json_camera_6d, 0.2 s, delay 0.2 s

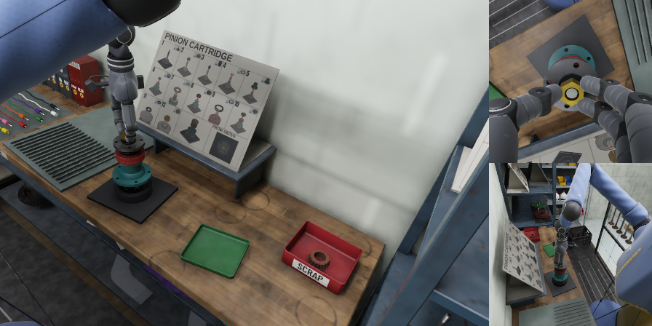R -314 -86 934, -11 81 58, -45 -56 70, 20, tips 0 -22 176, 15 21 177, -15 19 177. Base. Camera 744, 11 -80 -59
{"arm": {"position": [-0.314, -0.086, 0.934], "rotation": [-0.888, 0.185, -0.420, -0.446, -0.563, 0.696], "gripper": 0.020, "thumb": [0.000, -0.022, 0.176], "index": [0.015, 0.021, 0.177], "middle": [-0.015, 0.019, 0.177]}, "base": [0.000, 0.000, 0.000]}

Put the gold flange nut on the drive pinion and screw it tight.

{"arm": {"position": [-0.318, -0.084, 0.934], "rotation": [-0.956, -0.250, 0.157, 0.271, -0.537, 0.799], "gripper": 0.004, "thumb": [0.000, 0.003, 0.165], "index": [0.015, 0.001, 0.169], "middle": [-0.015, 0.002, 0.170]}, "base": [0.000, 0.000, 0.000]}
